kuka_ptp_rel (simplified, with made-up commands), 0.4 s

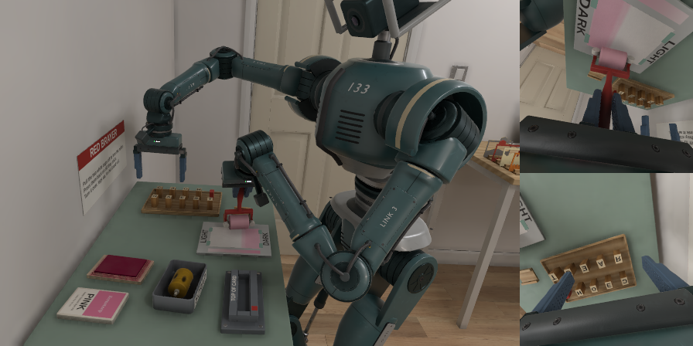R joints 103 54 -116 98 -85 74 -23, 472 -294 109, 0 0 -100, 91 -42 0, 110. L joints 34 8 -50 117 59 -92 -24, 305 -100 126, -13 -62 -77, 98 -19 -1, 18. Torso joints 431. Base. Camera 615 698 520, -38 -85 -37, -92 38 7

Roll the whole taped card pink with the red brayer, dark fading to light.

L: PTP_REL {A1 0.26, A2 1.89, A3 4.29, A4 -0.97, A5 -6.62, A6 2.09, A7 9.02}
L: GRIP(0.0)
